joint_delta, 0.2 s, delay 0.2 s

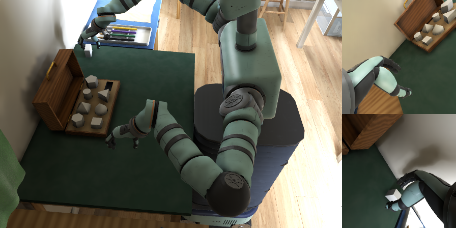R joints 110 59 -119 75 -107 40 -148, 688 -303 889, 1 -17 -99, 100 10 -1, 54, tips 13 6 105, 18 72 105, 3 73 105. L joints 65 101 -48 140 88 -77 89, 435 280 963, 0 0 -100, -100 1 0, 55, tips 12 -6 105, 18 -73 106, 3 -73 105. Torso joints 187. Base. Camera 299 790 1728, -1 -65 -76, -100 -5 5

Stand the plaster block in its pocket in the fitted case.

R432470535366590470350501t500500500m500500500 L500501500501500500500501t500500500i500500500m500500500 B500500500
